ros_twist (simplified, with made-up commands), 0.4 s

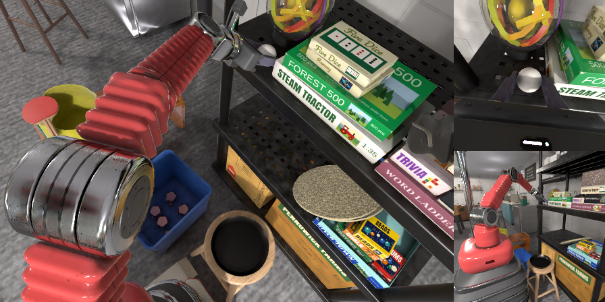R 785 414 1044, 83 0 -56, -1 -100 -1, 59. Camera 289 22 1567, 34 35 -87, 78 -62 6

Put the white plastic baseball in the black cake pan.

twist: {linear: {x: -0.028, y: 0.000, z: 0.059}, angular: {x: 0.00, y: 0.00, z: 0.00}}
gripper: {position: 0.057}
